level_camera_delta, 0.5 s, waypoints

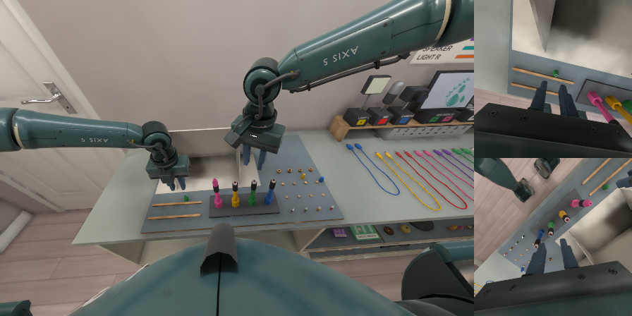R 45 311 288, -1 100 0, -91 -1 42, 28. L -199 448 306, -1 100 0, 100 1 10, 24. Base. Head -4 46. Camera 556, 0 71 70, 100 0 0

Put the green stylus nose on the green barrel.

R617498506499477500500 L507547504500503499500 E501500
